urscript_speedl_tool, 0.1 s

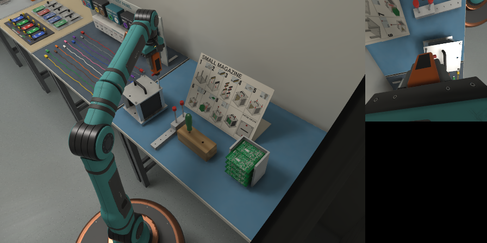R -200 841 1079, 0 100 -1, -70 0 -71, 42. Base. Camera 1142, -6 76 65, 100 8 0

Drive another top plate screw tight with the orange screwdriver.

speedl(in_tool([-0.045, 0.004, -0.092, 0.00, 0.00, 0.00]), a=5)
rq_move(181)
set_base([0.000, 0.000, 0.00])
